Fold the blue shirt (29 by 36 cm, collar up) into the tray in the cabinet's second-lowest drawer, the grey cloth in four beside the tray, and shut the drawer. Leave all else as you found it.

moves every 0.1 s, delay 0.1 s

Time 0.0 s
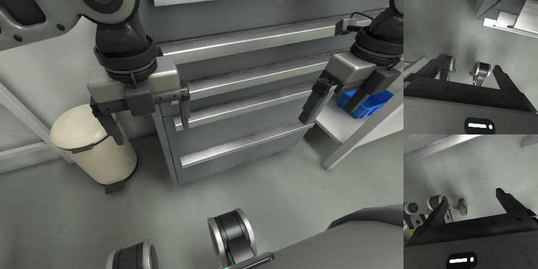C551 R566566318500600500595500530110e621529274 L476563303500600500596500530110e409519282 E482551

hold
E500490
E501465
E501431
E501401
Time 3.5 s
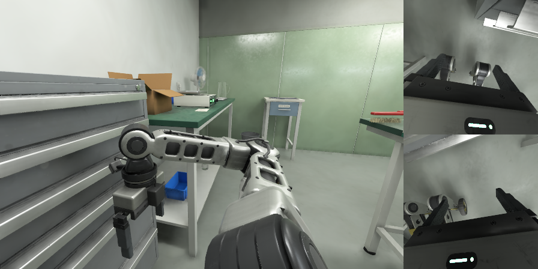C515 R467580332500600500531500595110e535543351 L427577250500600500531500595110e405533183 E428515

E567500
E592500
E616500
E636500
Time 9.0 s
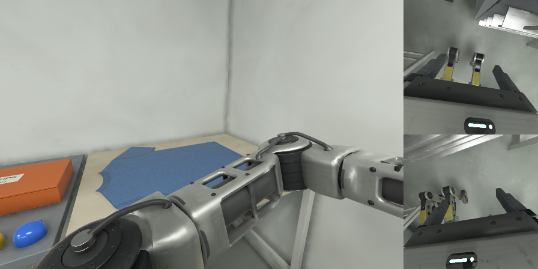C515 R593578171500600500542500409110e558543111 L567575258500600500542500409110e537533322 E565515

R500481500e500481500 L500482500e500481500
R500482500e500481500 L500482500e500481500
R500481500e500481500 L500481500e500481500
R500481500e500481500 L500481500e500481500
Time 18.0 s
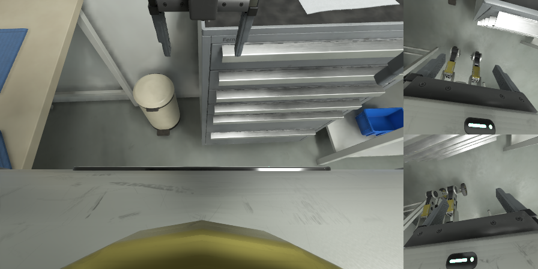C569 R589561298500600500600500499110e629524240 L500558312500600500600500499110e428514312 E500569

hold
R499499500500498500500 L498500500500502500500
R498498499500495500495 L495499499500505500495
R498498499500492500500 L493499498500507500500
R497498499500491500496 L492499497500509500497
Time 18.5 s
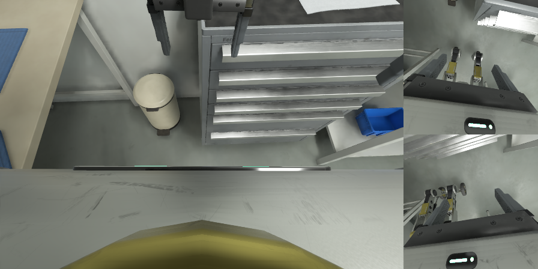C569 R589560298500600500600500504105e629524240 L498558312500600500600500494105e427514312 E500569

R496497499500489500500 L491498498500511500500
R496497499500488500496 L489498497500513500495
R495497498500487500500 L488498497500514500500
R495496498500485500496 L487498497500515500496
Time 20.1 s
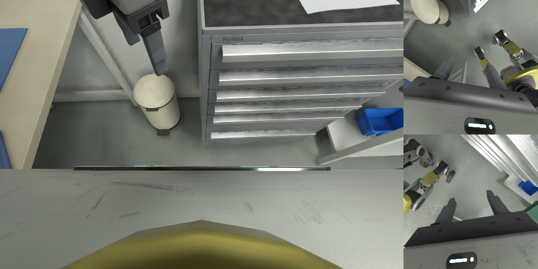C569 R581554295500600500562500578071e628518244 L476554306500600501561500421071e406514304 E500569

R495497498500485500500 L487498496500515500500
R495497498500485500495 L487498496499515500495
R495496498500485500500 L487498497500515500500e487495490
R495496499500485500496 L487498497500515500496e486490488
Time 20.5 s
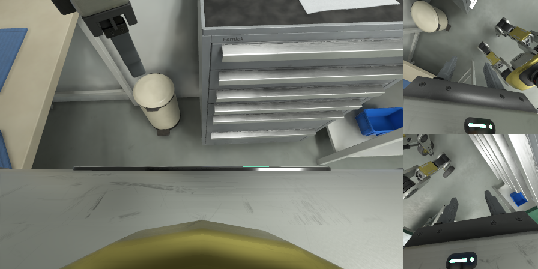C569 R578552294500600500543500590062e628517245 L470553304500600500541500409062e401516301 E500569

R495496498500485500500 L486498496500515501500e487494489
R495496498500486500496 L487498496500514501496
R495496499500486500500 L488498497500514500500
R496497499500487500500 L488498498500513500500
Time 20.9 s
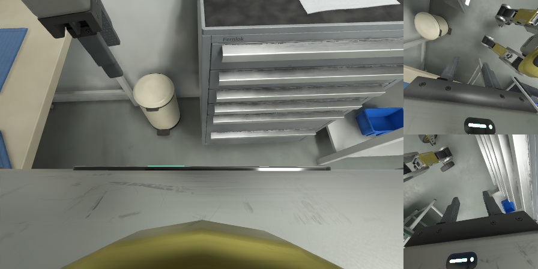C569 R576551294500600500522500598054e628515246 L465552303500600500520500402054e395513296 E500569

R496497499500489500500 L489498498500511500500
R496497499500491500496 L491499497500510500496
R497498499500492500500 L493499498500508500500
R498499499500494500500 L495499499500506500500
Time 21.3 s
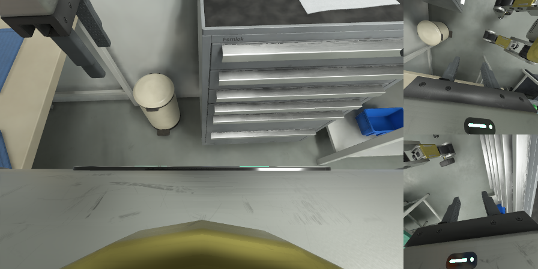C569 R574549293500600500506500600050e627513247 L460552302500600500503500400050e391515293 E500569

hold
R500500500500499500500 L499500500
hold
hold
B500500501
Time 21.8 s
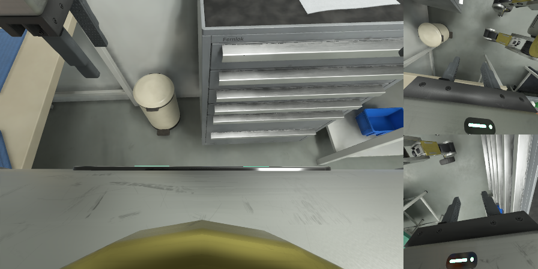C569 R574549293500600500501500600050e627512247 L459551302500600500499500400050e390515291 E500569

B502500510
B504500526
R499500501 B507500543
L499500500 B509501555
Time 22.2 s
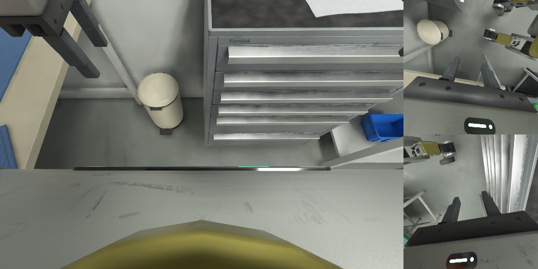C569 R574549293500600500501500600050e627512248 L459551302500600500499500400050e390515292 E500569

B510501563
B510501564
B510500560
R500500500 B508500549
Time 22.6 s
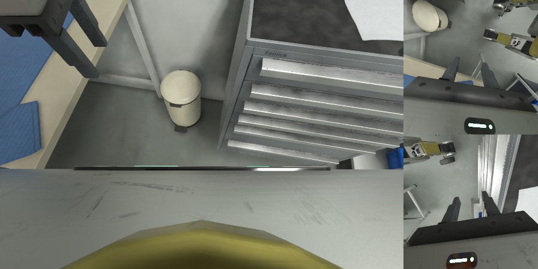C569 R574549293500600500501500600050e628512244 L459551302500600500499500400050e391515293 E500569

B505500534
B503500516
B505500505
R501500499 L501500500 B510500504
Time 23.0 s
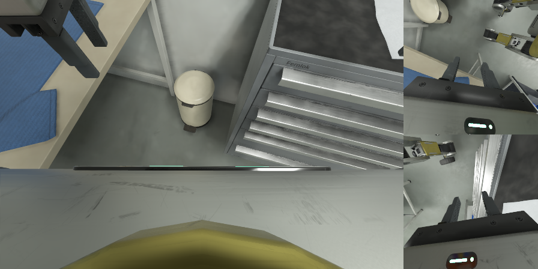C569 R574549293500600500501500600050e627512247 L459551302500600500499500400050e390515291 E500569

B512500506
R500500501
B502500501
B501500501
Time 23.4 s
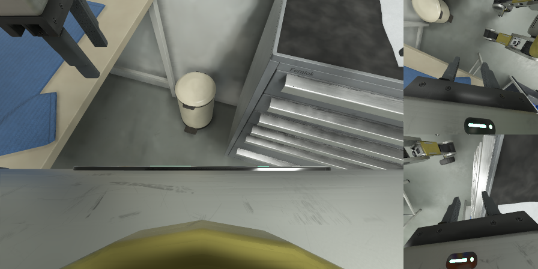C569 R574549293500600500501500600050e627512247 L459552302500600500499500400050e390515291 E500569

B502500502
B504500502
B505500502
B506500503
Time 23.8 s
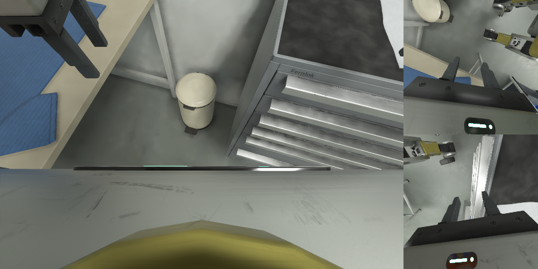C569 R574549293500600500501500600050e627512247 L459551302500600500499500400050e390515291 E500569

B506500504
B507500504
B508500504
B509500505
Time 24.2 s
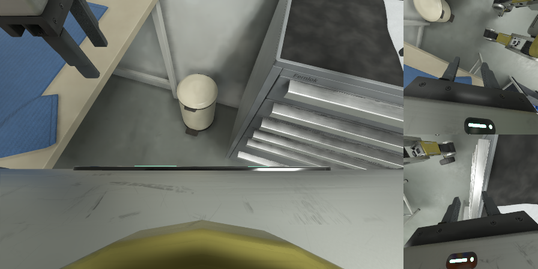C569 R574549293500600500501500600050e627512247 L459551302500600500499500400050e390515292 E500569

B509500506
B510500506
B510500505
B510500505
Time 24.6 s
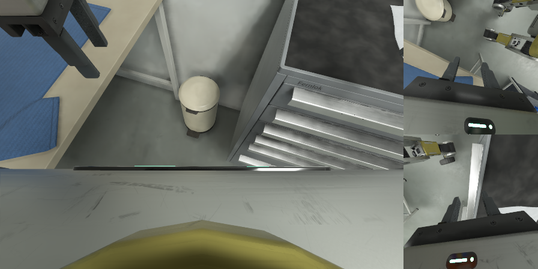C569 R574549293500600500501500600050e627512247 L459551302500600500499500400050e390515291 E500569

B510500506
L500500500 B511500506
B511500506
B511500506
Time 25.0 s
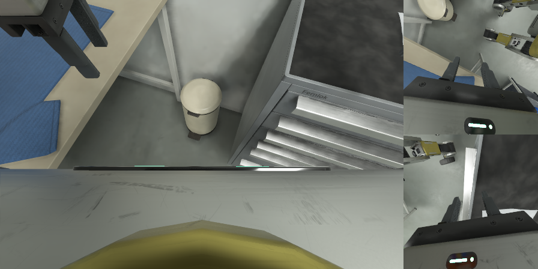C569 R574549293500600500501500600050e627512247 L459551302500600500499500400050e390515291 E500569

B510500506
B510500506
B509500506
B509500505
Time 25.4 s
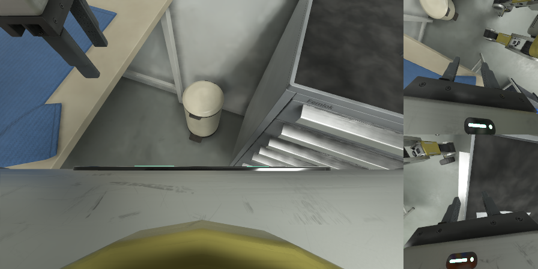C569 R574549293500600500501500600050e627512247 L459551302500600500499500400050e390515291 E500569

B509501504
B508501504
B507500504
B506499504
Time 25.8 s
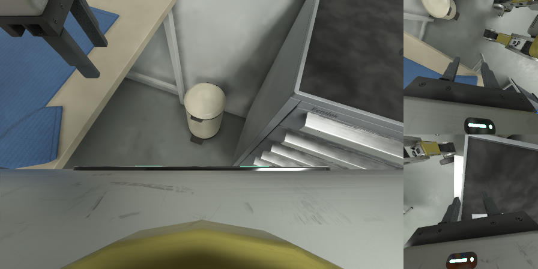C569 R574549293500600500501500600050e627512247 L459551302500600500499500400050e390515291 E500569

B505500503
B504500502
B504500502
hold
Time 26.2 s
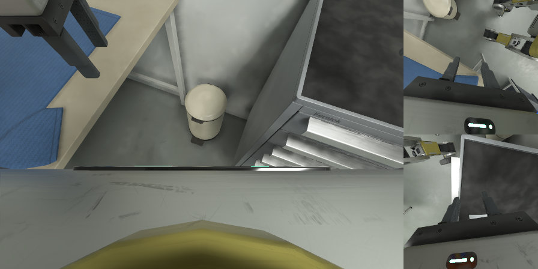C569 R574549293500600500501500600050e627512247 L459551302500600500499500400050e390515291 E500569

hold
hold
B501500501
hold
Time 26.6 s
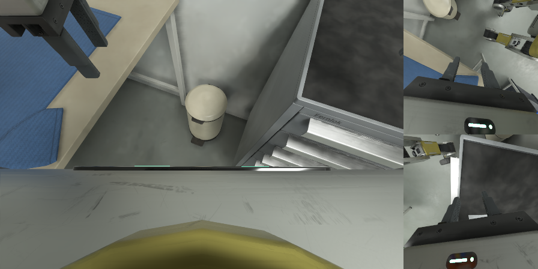C569 R574549293500600500501500600050e627512247 L459551302500600500499500400050e390515292 E500569

hold
B501500500
B502500501
B503500502
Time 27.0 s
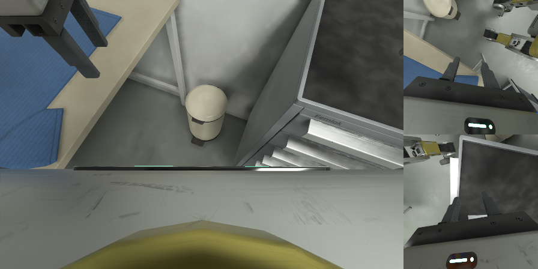C569 R574549293500600500501500600050e627512247 L459551302500600500499500400050e390515292 E500569

B503500502
B503500501
B503500501
B503500502
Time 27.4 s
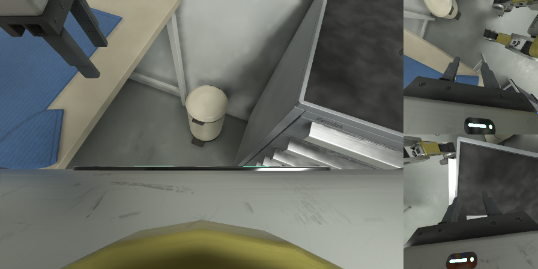C569 R574549293500600500501500600050e627512247 L459551302500600500499500400050e390515291 E500569

B504500502
B504500502
B504500503
B504500503
